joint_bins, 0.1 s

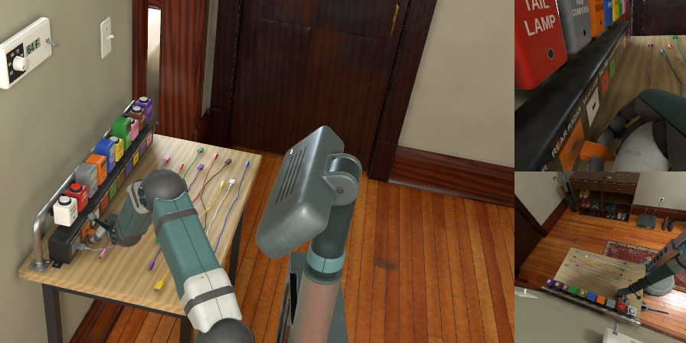R joints 59 56 92 -21 62, 473 -588 22, 69 -13 -71, -23 -97 -5, 5, tips 18 32 107, 18 60 108, 6 45 63. Torso joints 622. Base. Camera 95 799 1216, -4 -83 -55, -99 -2 11

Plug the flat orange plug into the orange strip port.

127 127 128 129 128 0 128 128 128 128 128 128 128 128 128 128 128 128 128
